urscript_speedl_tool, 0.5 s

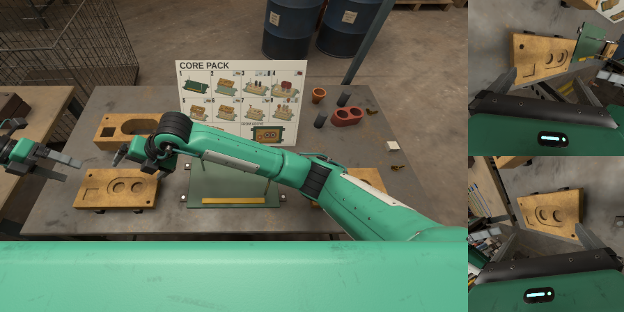R -261 517 290, -64 77 0, 77 64 -1, 110. L -460 524 287, 65 76 0, 76 -65 0, 110. Base. Head 0 57. Camera 670, 0 84 54, 100 0 0

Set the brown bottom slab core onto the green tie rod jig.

speedl(in_tool([-0.008, 0.038, 0.059, 0.00, -0.01, -0.01]), a=5) # right
rq_move(0) # right
speedl(in_tool([-0.009, -0.038, 0.055, 0.00, 0.01, -0.02]), a=5) # left
rq_move(0) # left
set_base([0.000, 0.000, 0.000])
set_head([0.00, 0.00])
